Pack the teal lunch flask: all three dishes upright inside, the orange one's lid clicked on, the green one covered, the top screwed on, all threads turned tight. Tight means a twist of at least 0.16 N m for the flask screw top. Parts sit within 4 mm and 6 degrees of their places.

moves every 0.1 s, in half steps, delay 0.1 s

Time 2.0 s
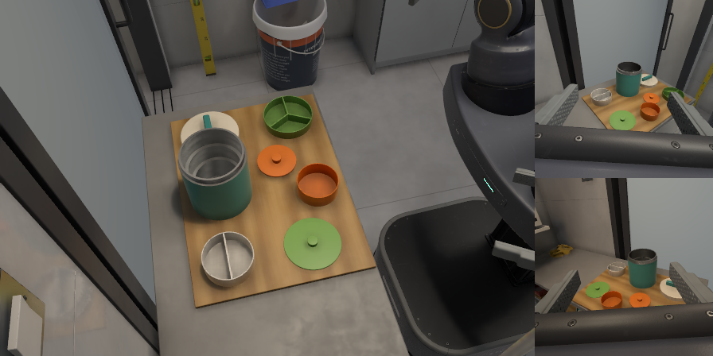C556 R550642453429511431430500572110e616568463 L569639330413517546548503588110e654570342

hold
B501496499
B503487496
B505474492
B507461487
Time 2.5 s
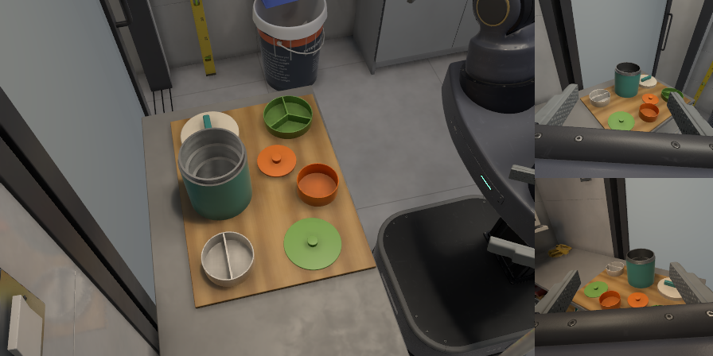C556 R549642456428511431431499572110e616568465 L567639333413517547548503588110e652570344

B509452484
B511444482
B512440481
B512436480
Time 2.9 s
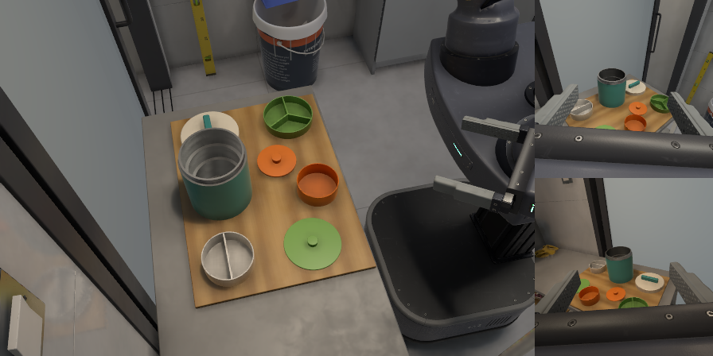C556 R543642481425511435434500575110e611568485 L555639357416517551552503585110e642570362

R500500502 B512438480
B510444482
L503500495 B509450483
B508460487
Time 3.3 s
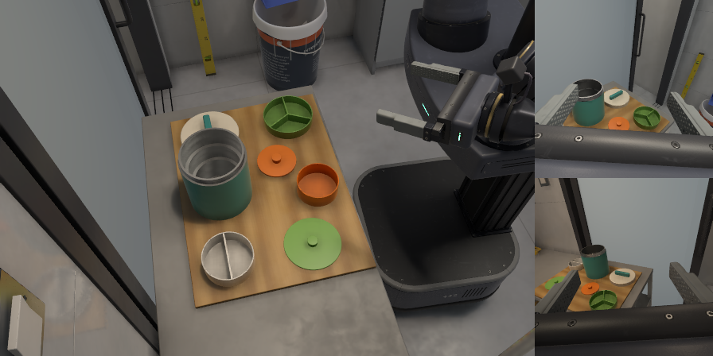C556 R537643511421511439439500579110e605568511 L542639386419517556557503582110e629570386

B506472491
B503485495
hold
hold
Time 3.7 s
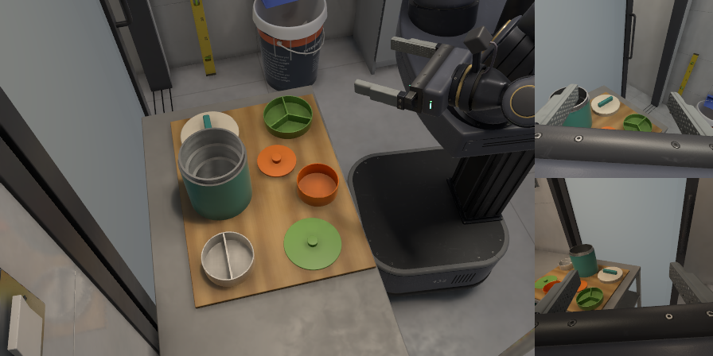C556 R536642523420511441441500580110e603568524 L538639398420517558559503581110e623570398

hold
hold
hold
hold
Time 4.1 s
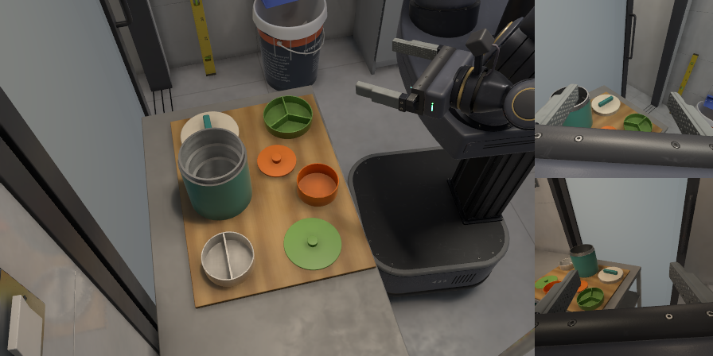C556 R536642522420511441441500580110e603568524 L538639398420517558559503581110e623570398

hold
hold
L498502500500500498500
L494510499501500494500
L487518498502498489500
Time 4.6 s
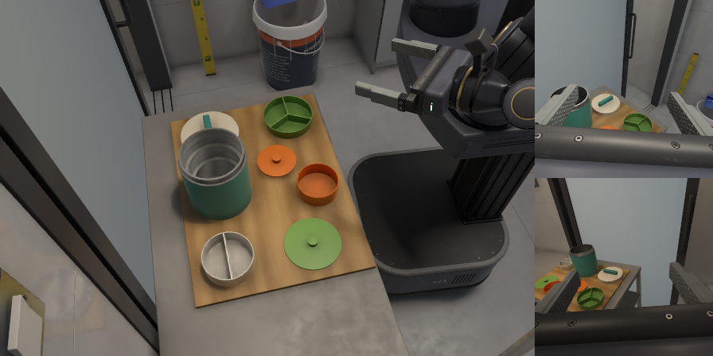C556 R536642522420511441441500580110e603568524 L538639398420518558559502581110e623570398

L481530496503496483500
L474540495504494479500
L471550496503494473500
L467558497502492469500
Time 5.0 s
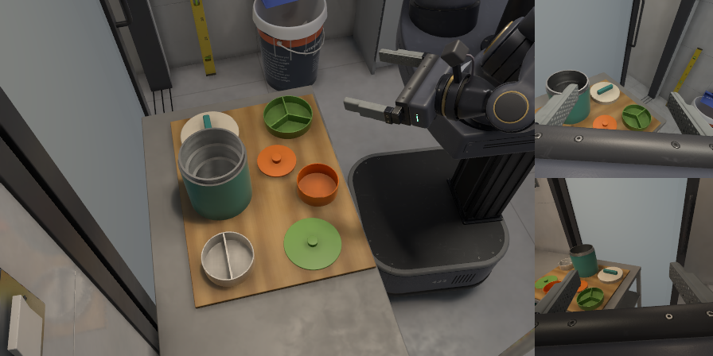C556 R536642522420511441441500580110e603568524 L533646397422527556556493582110e620570394

L463566497501490465500
L461572498501488463500
L459576498500484461500
L458580502498482460500
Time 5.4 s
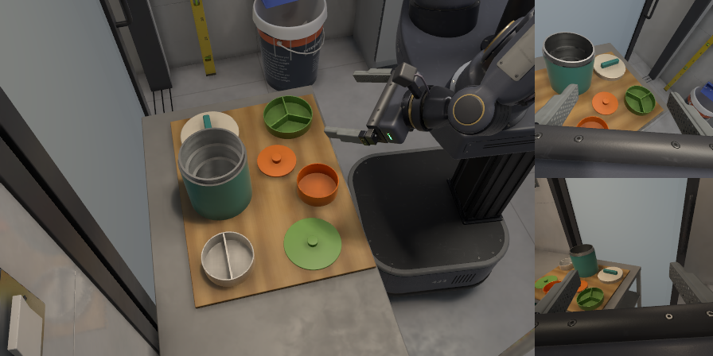C556 R536642522420511441441500580110e603568524 L525661397428547551546478586110e612571386

L458580506494480460500
L459578508492478463500
L461576510491476465500
L464572511489474467500
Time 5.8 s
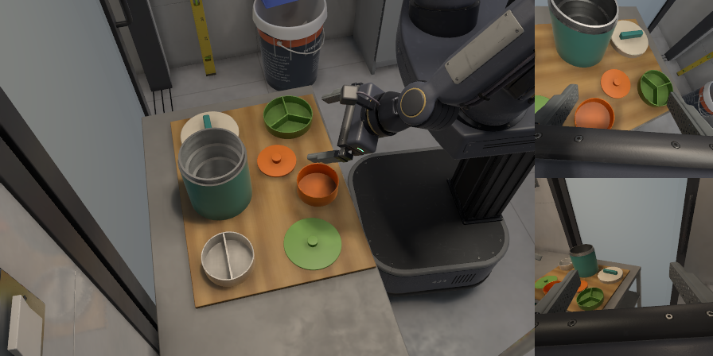C556 R536642522420511441441500581110e603568524 L514680398439570537522471593110e596576375

L464568515486472470500
L467560519485470477500
L472550522484470481500
L476544523485468485500
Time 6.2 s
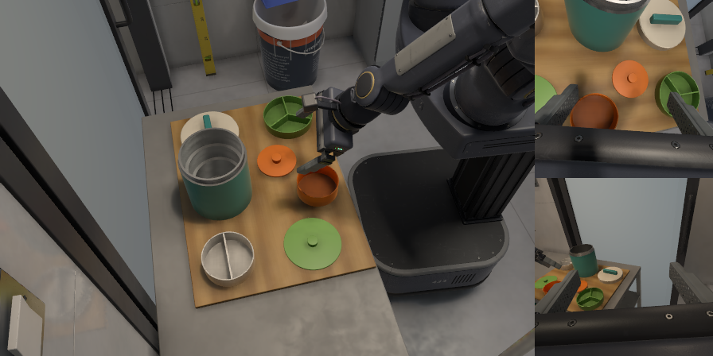C556 R536642522420511441441500581110e603568524 L507694402448583517497478598110e579581372

L477536527483470489500
L479530527484470493500
L483522528485472497500e432532516
L489516529486474501500e438532515
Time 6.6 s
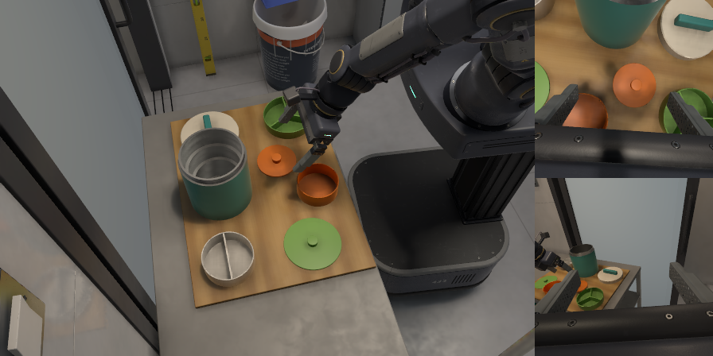C556 R536642522420511441441500581110e603568524 L502700408451587499477489597110e567587373

L493510526486476503500e444530517
L495506526488480502500e453528520
L498504523491482504500e459524521
L500500520491484506500e465520519
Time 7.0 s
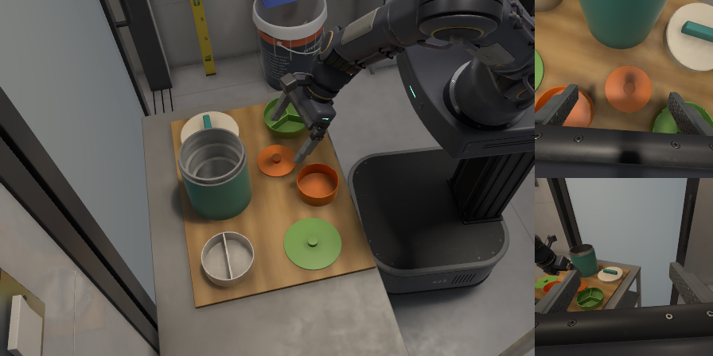C556 R536643522420511441441500581110e603568524 L501703414452586483461497592110e555593377

L501498516493488506500e471518516
L503500514495492503500e480514512
L502500508496494503500e487508509
Le493504506
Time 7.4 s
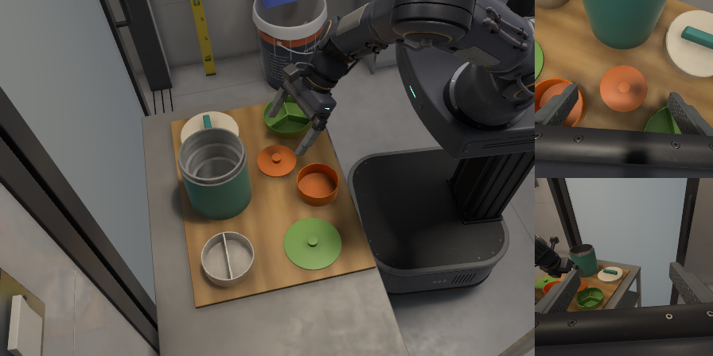C556 R536643522420511441441500580110e603568524 L501703417451583474454500589110e548597381

hold
L502498502
hold
L502498500
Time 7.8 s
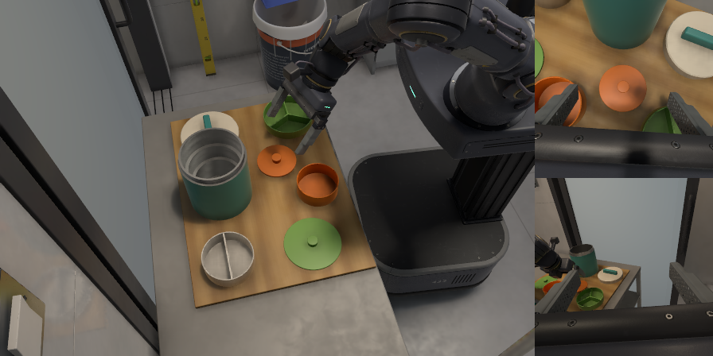C556 R536643522420511441441500580110e603568524 L501703417451583474453500588110e547598382

hold
hold
L504498499
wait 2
L493520495500500500460
